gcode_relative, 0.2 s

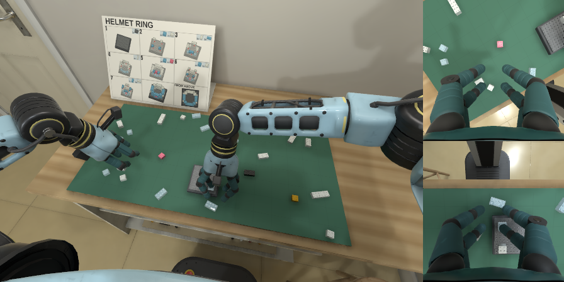R 327 36 852, -35 3 -94, 1 100 3, 27, tips 19 -22 131, 19 22 131, -19 18 128, -19 -22 131. L 365 296 909, 32 -20 -93, -53 -85 0, 27, tips 19 22 131, 19 -21 131, -19 -21 131, -19 21 131. Base. Head 10 53. Camera 122 15 1355, 59 10 -80, 17 -98 0

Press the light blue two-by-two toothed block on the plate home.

T1 G91 G1 X0.0 Y0.0 Z0.0 A0.0 B0.0 C0.0 S27.6
T1 M100 (middle) 0.0 2.4 1.7
T2 G91 G1 X0.0 Y0.0 Z0.0 A0.0 B0.0 C0.0 S27.3
